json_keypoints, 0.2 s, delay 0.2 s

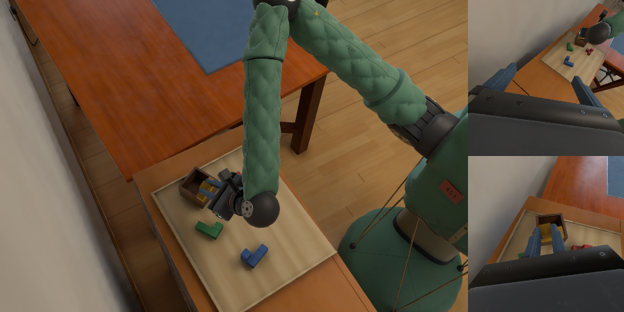R 652 -496 122, 8 -82 -56, -96 -22 18, 20. L 747 5 311, 26 -78 -57, -95 -30 -2, 110. Camera 979 -54 1216, -35 -37 -86, -72 69 0
{"right": {"points": [642.5, -397.2, 189.2, 671.7, -491.7, 118.3, 633.1, -500.4, 125.4]}, "left": {"points": [716.1, 97.8, 379.8, 685.1, -15.1, 309.5, 809.0, 24.1, 312.2]}}

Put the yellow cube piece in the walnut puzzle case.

{"right": {"points": [641.4, -438.5, 187.1, 661.6, -535.1, 118.1, 641.9, -539.6, 121.6]}, "left": {"points": [715.9, 97.5, 379.8, 684.9, -15.3, 309.6, 808.8, 23.8, 312.4]}}
